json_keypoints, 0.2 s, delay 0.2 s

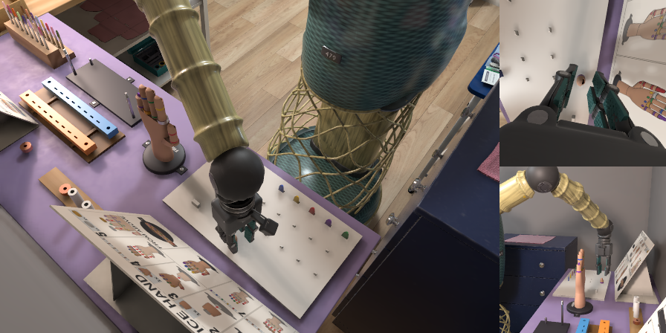R 708 141 893, 0 0 -100, 98 -18 0, 30. Camera 952 375 1628, -44 -37 -82, -67 74 2
{"arm": {"points": [707.7, 141.4, 1012.9, 683.1, 145.3, 892.9, 732.1, 136.4, 892.9]}}

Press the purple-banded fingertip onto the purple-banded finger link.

{"arm": {"points": [707.4, 143.3, 1007.7, 683.0, 146.8, 887.6, 732.1, 139.1, 887.7]}}
